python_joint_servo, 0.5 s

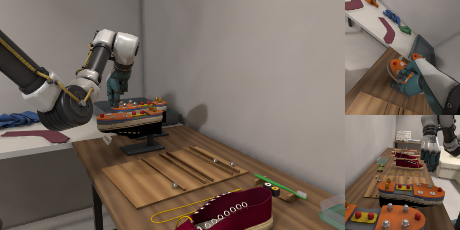R joints 29 21 98 44 -96 -29, 532 -280 219, -2 -1 -100, 76 65 -2, 11, tips 15 32 124, 24 59 126, 7 58 125, -10 42 56, -22 42 51. Torso joints 419. Base. Camera -403 -687 418, 95 20 -24, 21 -98 -1
arm.servo_j([0.513, 0.369, 1.714, 0.760, -1.680, -0.502])
arm.gripper.move(0.011)
arm.move_thumb(0.015, 0.032, 0.124)
arm.move_index(0.024, 0.059, 0.126)
arm.move_middle(0.007, 0.058, 0.125)
arm.move_ring(-0.010, 0.042, 0.056)
arm.move_little(-0.022, 0.042, 0.051)
torso.move(0.419)
base.move(0.000, 0.000, 0.000)

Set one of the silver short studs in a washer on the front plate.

arm.servo_j([0.751, 0.263, 1.307, 0.832, -1.761, -1.007])
arm.gripper.move(0.000)
arm.move_thumb(0.017, 0.042, 0.121)
arm.move_index(0.023, 0.053, 0.124)
arm.move_middle(0.006, 0.054, 0.123)
arm.move_little(-0.021, 0.042, 0.051)
